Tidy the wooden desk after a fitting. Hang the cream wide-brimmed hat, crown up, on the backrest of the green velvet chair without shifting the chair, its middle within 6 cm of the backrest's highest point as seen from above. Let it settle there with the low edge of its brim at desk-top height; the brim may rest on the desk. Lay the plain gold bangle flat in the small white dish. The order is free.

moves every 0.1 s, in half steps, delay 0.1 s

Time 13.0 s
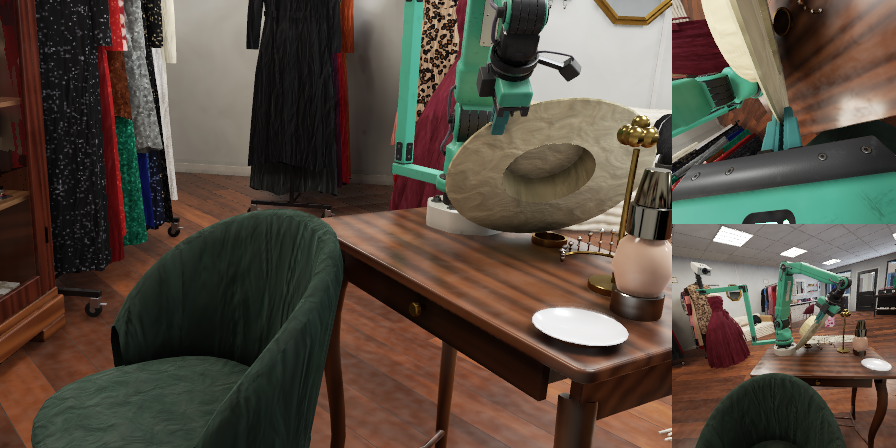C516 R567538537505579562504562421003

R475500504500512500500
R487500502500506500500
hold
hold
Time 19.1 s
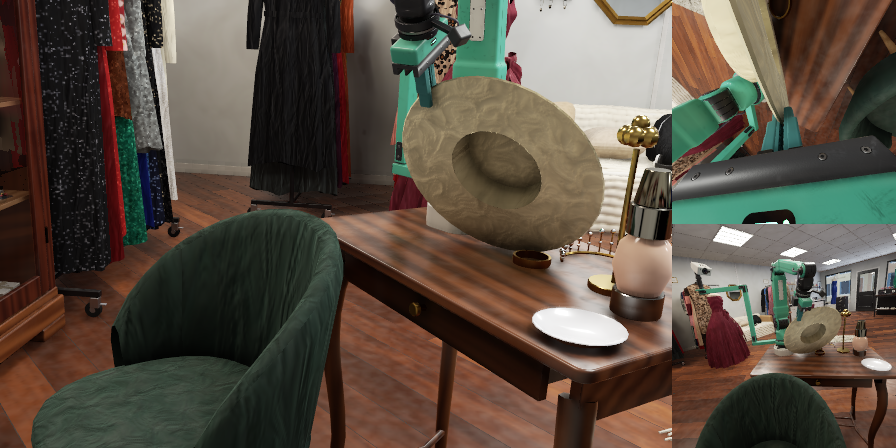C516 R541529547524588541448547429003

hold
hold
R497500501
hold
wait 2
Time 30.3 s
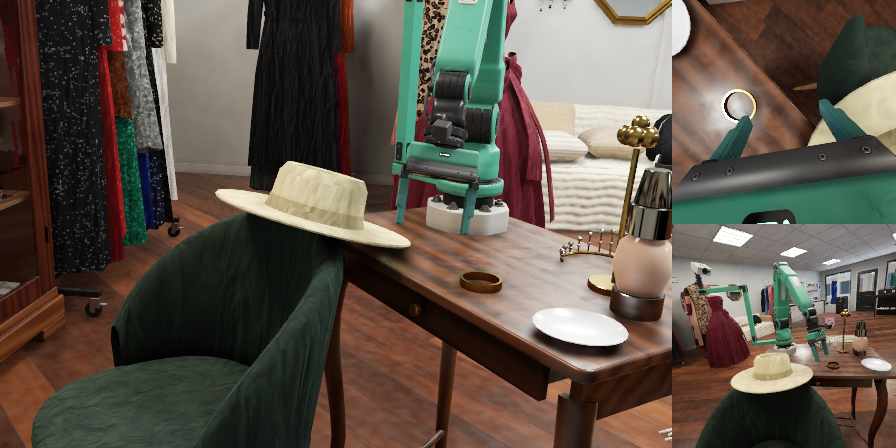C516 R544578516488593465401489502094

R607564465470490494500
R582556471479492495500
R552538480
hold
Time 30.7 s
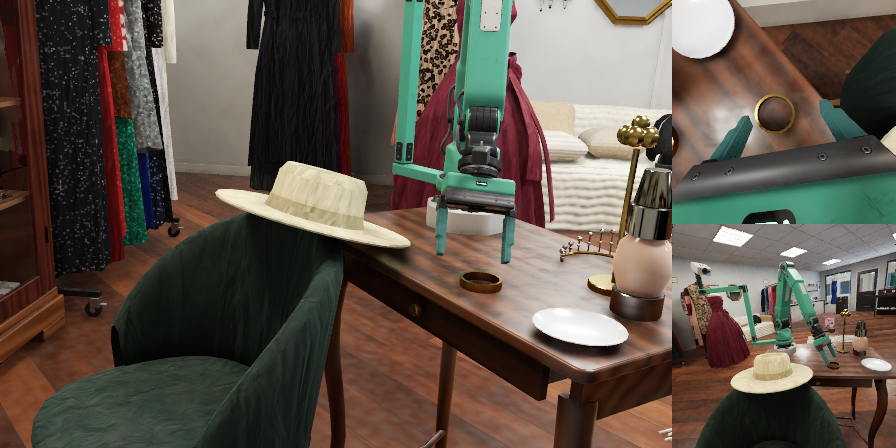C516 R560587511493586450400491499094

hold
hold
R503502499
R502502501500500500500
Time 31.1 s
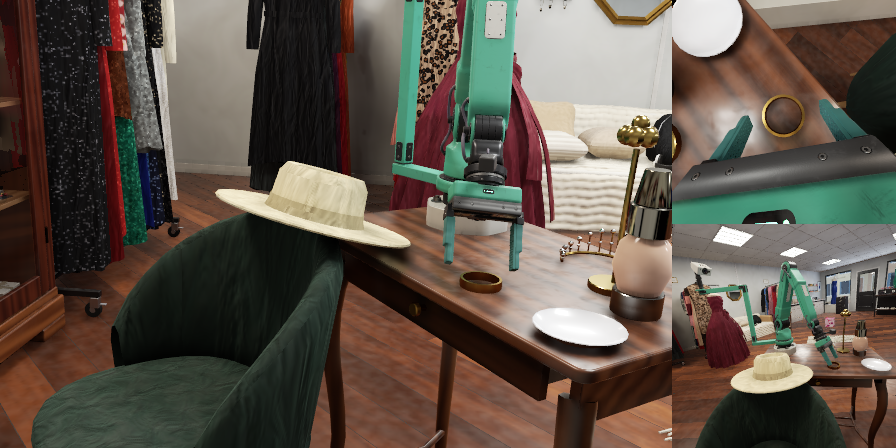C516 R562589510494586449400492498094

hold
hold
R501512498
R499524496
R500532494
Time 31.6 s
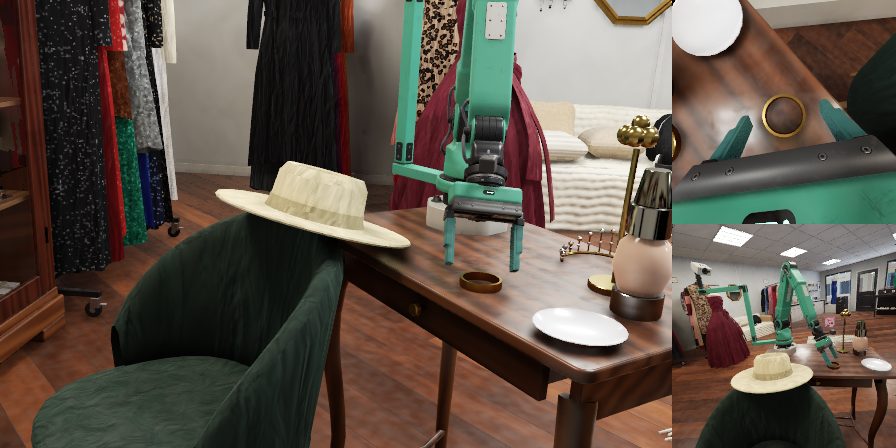C516 R562590510494586449400492498094

R500532494
R501522496
hold
hold
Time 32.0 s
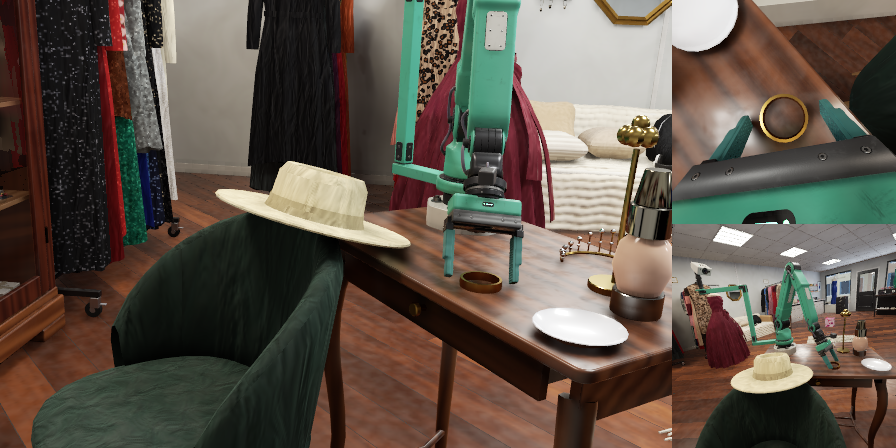C516 R562594509494586449400492498094

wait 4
R503500499500498500500
hold
hold
R501500498500500500500
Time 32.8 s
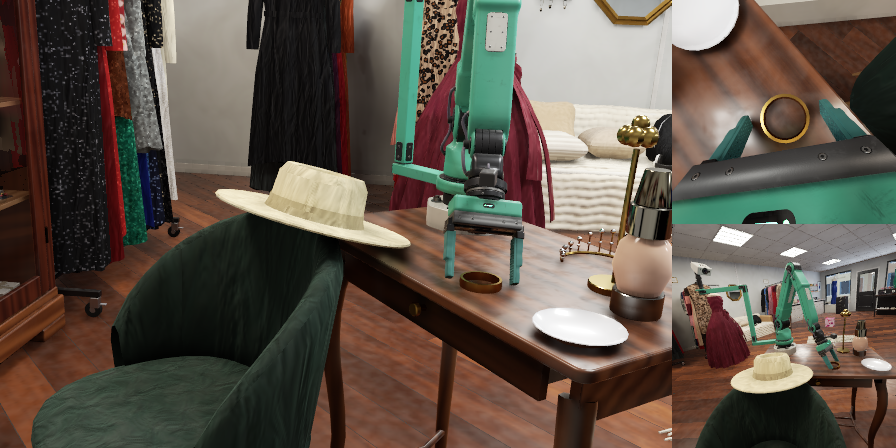C516 R562594509494586449400492497094

hold
hold
hold
R500500500500500500466
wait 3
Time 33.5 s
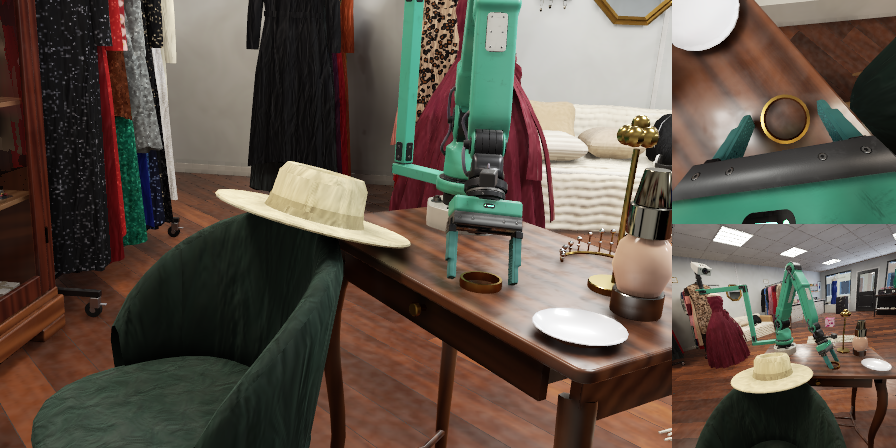C516 R562594509494586449400492498078

hold
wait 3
R500500500500500500511
hold
hold
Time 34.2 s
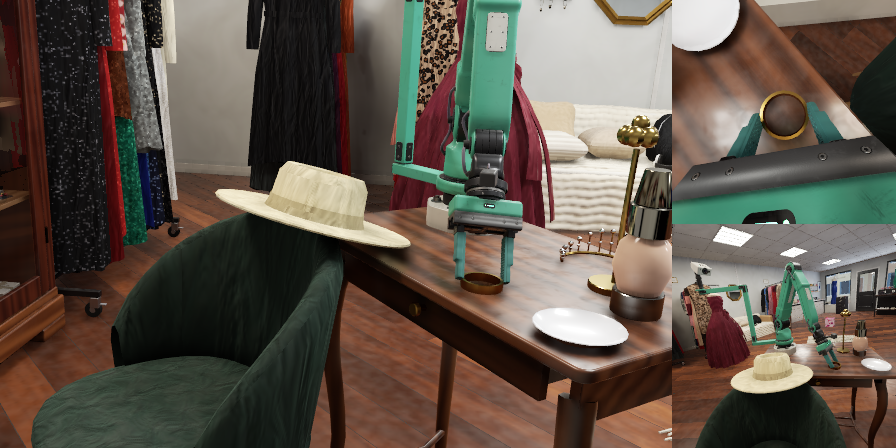C516 R563594509494586449400492498069

hold
R501502496
R500502489
R501502485
hold
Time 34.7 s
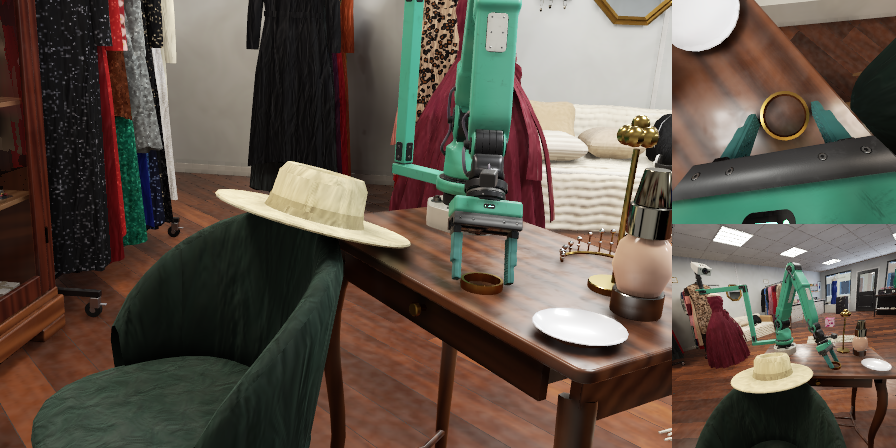C516 R563595509494586449400492498074

hold
hold
hold
R500500500500500500486
hold
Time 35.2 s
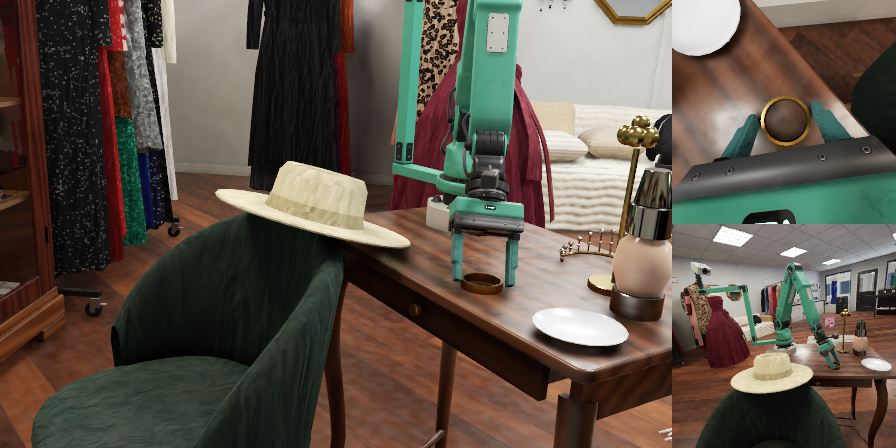C516 R563595507494586449400492498074

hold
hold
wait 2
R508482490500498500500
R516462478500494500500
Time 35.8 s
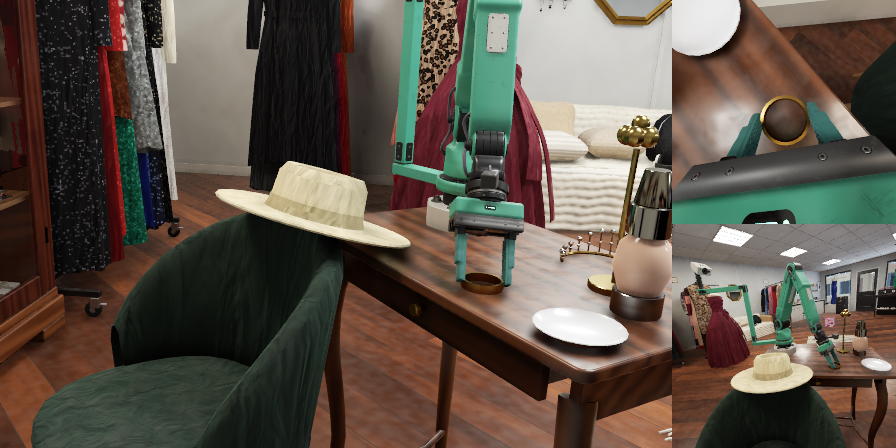C516 R563595507494586449400492498063

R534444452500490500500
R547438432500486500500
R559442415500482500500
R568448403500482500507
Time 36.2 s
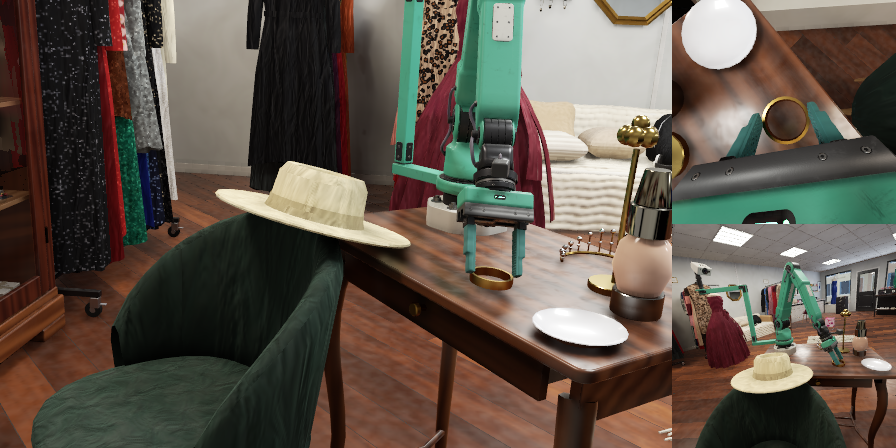C516 R566588502497586449401492493063

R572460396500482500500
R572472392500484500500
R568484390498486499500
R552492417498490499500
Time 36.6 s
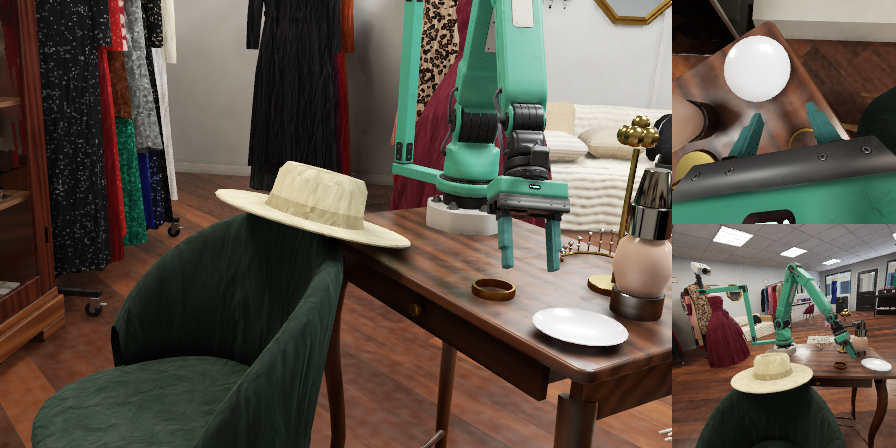C516 R576581486501586449402492484060

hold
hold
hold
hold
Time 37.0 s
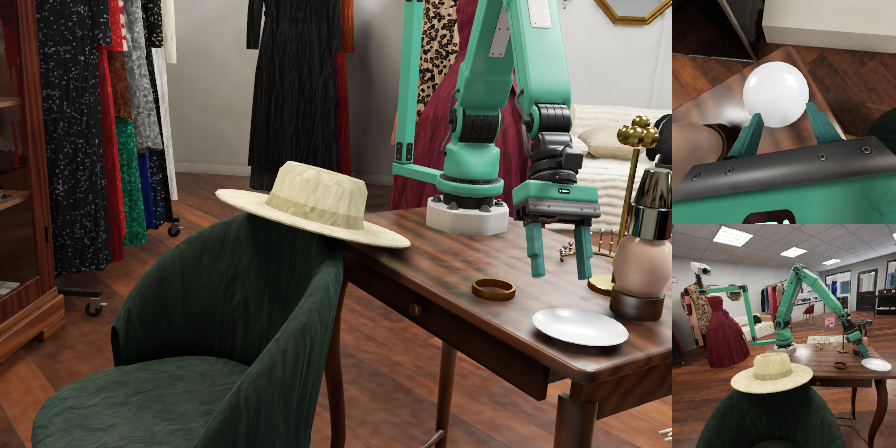C516 R582580476504586449402492480060

R499500504500500500532
R487500525506502500500
R473500552510506501500
R455506582513510500500
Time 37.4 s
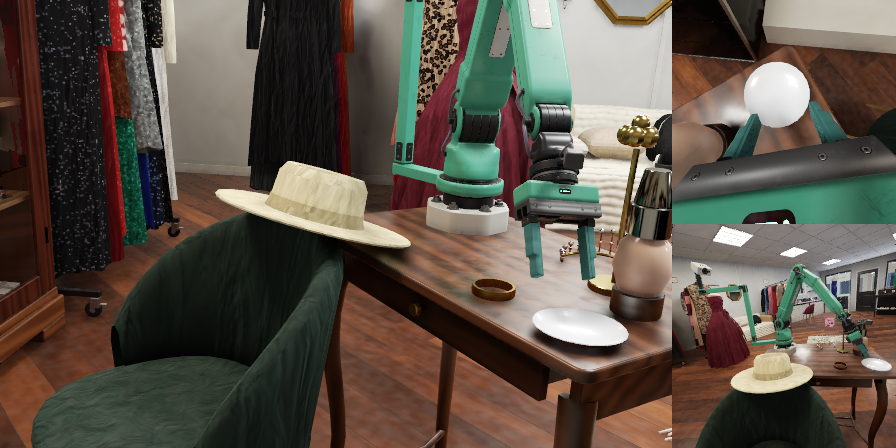C516 R582580476504586449402492480079

R440512604511514500500
R431524614506518500500
R430534611504518499500
R441544590502516501500
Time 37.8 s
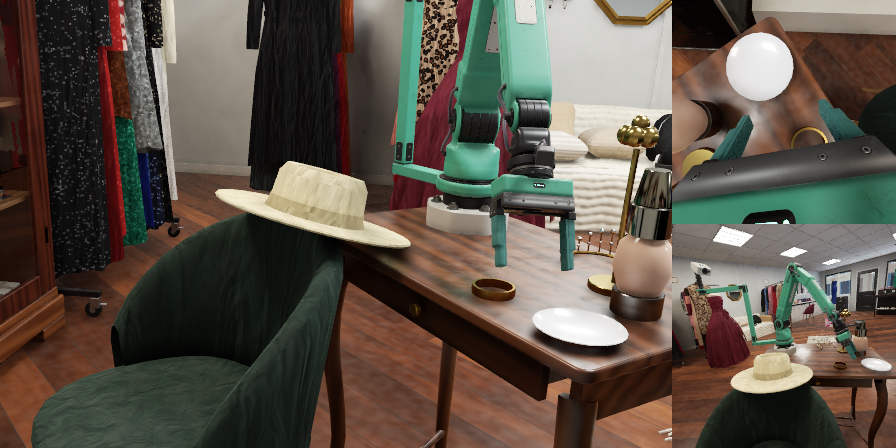C516 R575582490501589454401493486092

R455546563502512501500
R471536534
hold
R492508506500502500500
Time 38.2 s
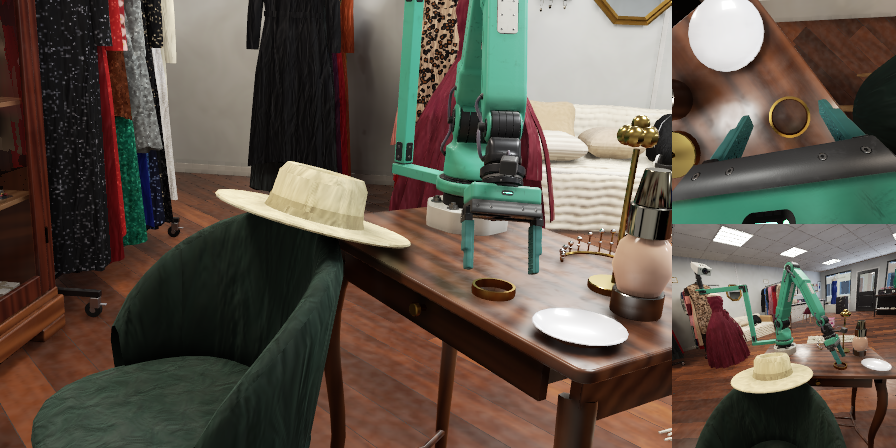C516 R567588502497589454400493493092

hold
hold
hold
R499514496
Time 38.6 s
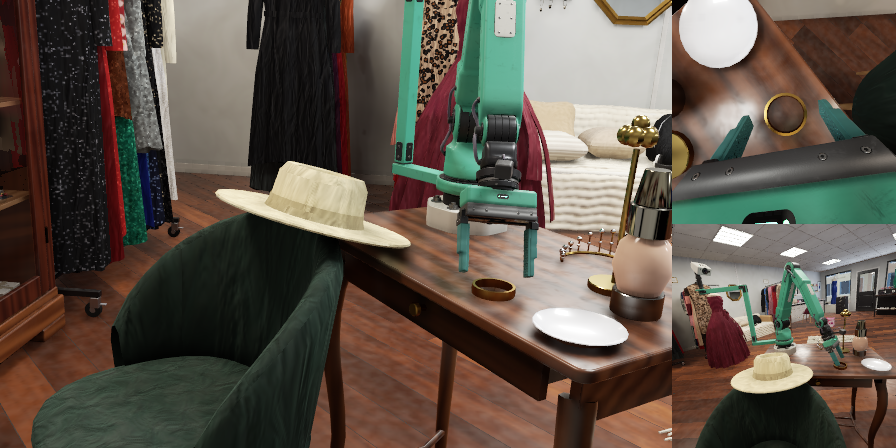C516 R566589503497589454400493494092

R499528491
R500536487
R500534489
R501522492
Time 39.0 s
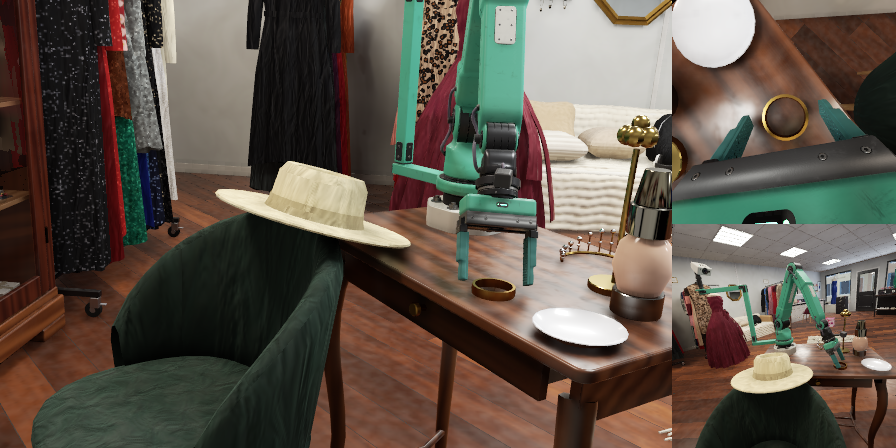C516 R566593501497589455400493494092

hold
hold
R500502500
hold
hold
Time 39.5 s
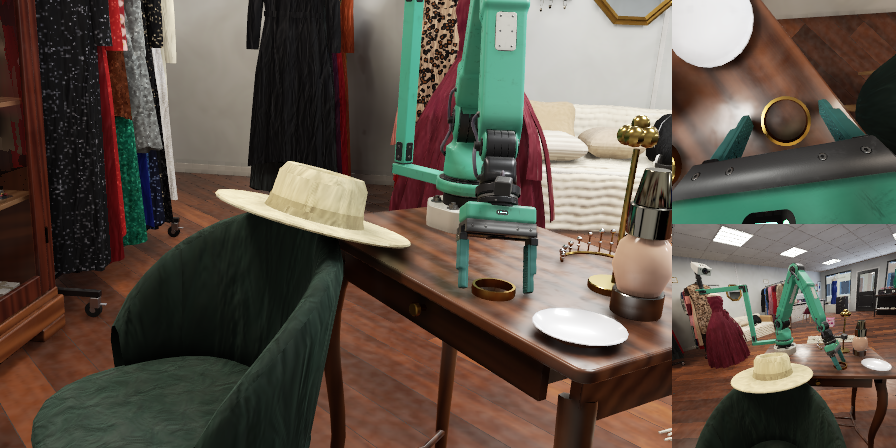C516 R566595501497589454400493494092

R500500500500500500465
hold
R500500500
hold
hold
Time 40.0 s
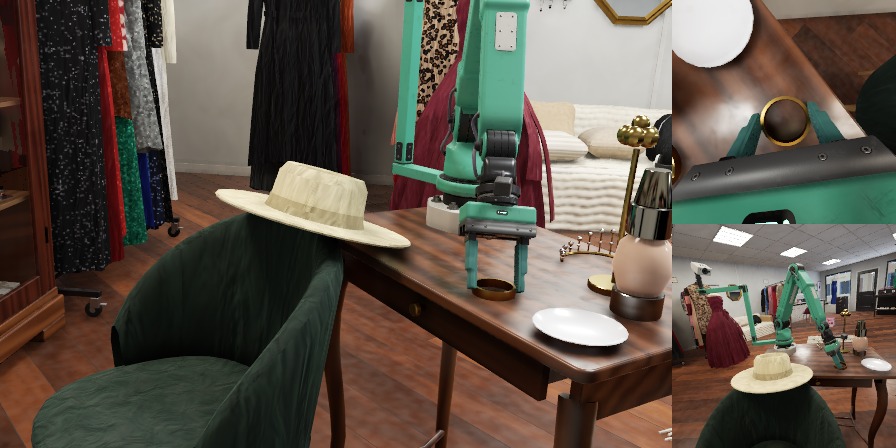C516 R566595501497589454400493494063

hold
R500500500500500500493
R500500500500500500504
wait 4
R508478490500498500500
R517456476500496500500
R534434450500490500500
R550426429500486500500
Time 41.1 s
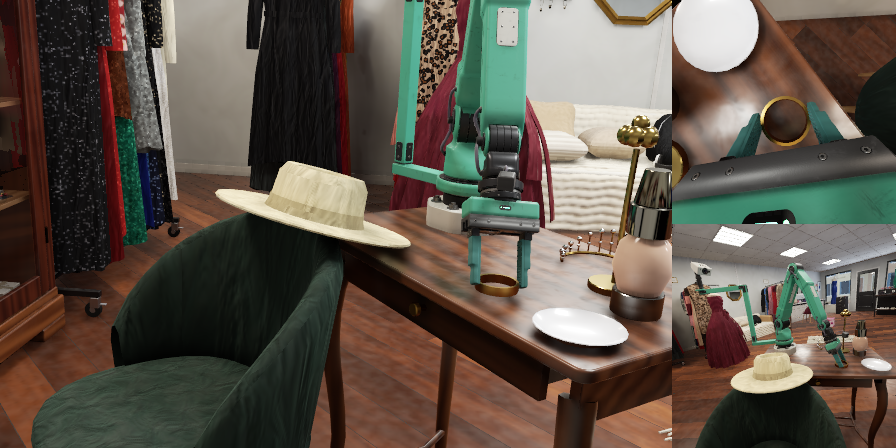C516 R567592499497589454401493493063

R564432408500484500500
R570444395500482500500
R575466388500484500500
R573484388500484500500
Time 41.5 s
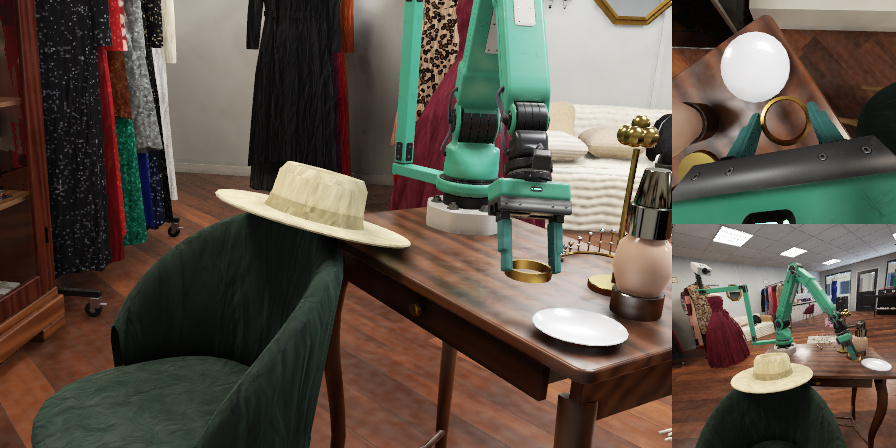C516 R576582485501589455401493484063

R562502401
R547514421498492499500
R530516449
R516512474
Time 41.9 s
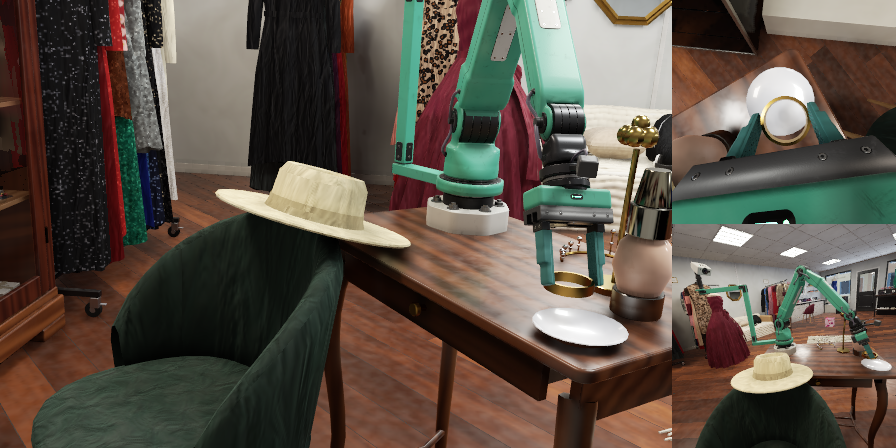C516 R585582470504589455403493478063

hold
hold
hold
hold
R500516494
